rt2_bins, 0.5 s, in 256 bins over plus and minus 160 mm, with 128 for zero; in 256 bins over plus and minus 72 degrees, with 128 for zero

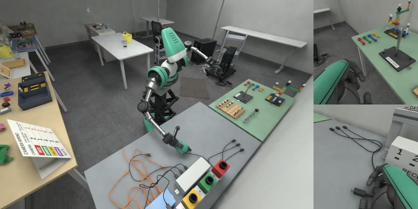R 543 -462 803, -2 50 -87, 100 3 -1, 16, tips 17 25 106, 17 69 107, 6 43 74, -9 40 64, -21 39 58. L 440 470 991, 44 -20 -88, -42 -91 -1, 14, tips 17 -27 107, 17 -68 108, 6 -43 74, -10 -40 66, -21 -39 59. Base. Camera 678 -1036 1748, -44 59 -68, 79 61 2

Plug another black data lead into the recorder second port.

0 130 132 124 129 128 127 210 128 128 128 128 128 128 128 128 128 127 128 129 128 128 129 128 128 128 128 128 128 219 128 128 128 128 128 128 128 128 128 128 128 128 128 128 128 128 128 128
